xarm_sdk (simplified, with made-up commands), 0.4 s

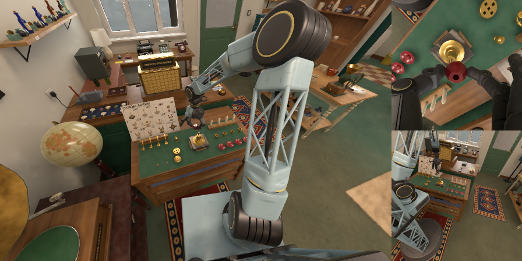R 636 109 243, 0 0 -100, 55 83 0, 36, tips 0 -32 176, 30 99 175, 0 28 177, -30 99 175. Base. Head -8 49. Camera 17 192 909, 65 -9 -75, -14 -99 0
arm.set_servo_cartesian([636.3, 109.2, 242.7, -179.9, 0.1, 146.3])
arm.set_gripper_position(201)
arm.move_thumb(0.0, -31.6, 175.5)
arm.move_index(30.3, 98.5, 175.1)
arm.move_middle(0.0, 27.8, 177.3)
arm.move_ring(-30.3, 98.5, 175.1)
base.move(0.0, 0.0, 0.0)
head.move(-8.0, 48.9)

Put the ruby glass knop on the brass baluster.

arm.set_servo_cartesian([655.2, 77.3, 250.1, -179.1, 0.1, 145.0])
arm.set_gripper_position(118)
arm.move_thumb(0.0, -17.2, 170.7)
arm.move_index(30.3, 98.1, 175.3)
arm.move_middle(0.0, 6.8, 170.4)
arm.move_ring(-30.3, 98.2, 175.2)
head.move(-8.1, 48.9)
